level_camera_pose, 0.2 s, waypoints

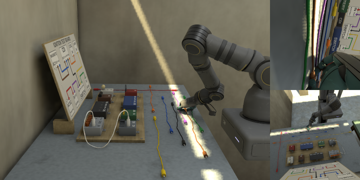R 244 465 1393, 0 63 77, -100 0 0, 2, tips 14 28 90, 16 49 91, 6 37 57. Base. Camera 470, 0 26 97, 100 -1 0
R561616598500563577400500500002t500500500i500500500m500500500 B500500500

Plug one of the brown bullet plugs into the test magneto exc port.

R561616598500563577400500500000t502515492i502486492m500500498
